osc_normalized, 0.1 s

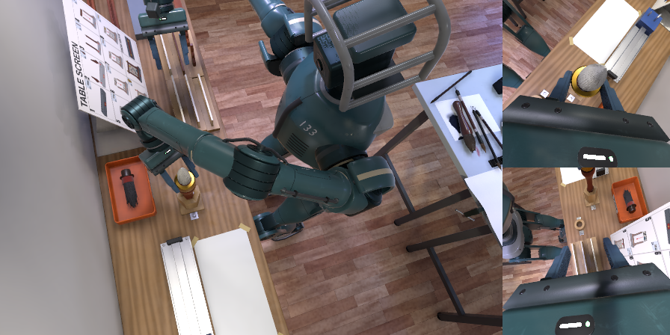R 380 -234 275, 0 61 -79, 100 -1 -1, 61. L 425 59 183, -27 56 -78, 90 44 0, 51. Base. Camera 423 352 986, -20 -32 -92, -95 30 10

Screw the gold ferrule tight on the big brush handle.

[0.000, 0.000, 0.000, 0.000, 0.000, 0.000, -0.11, -0.002, 0.000, 0.000, -0.013, 0.002, -0.185, 0.24, 0.000, 0.000, 0.000]
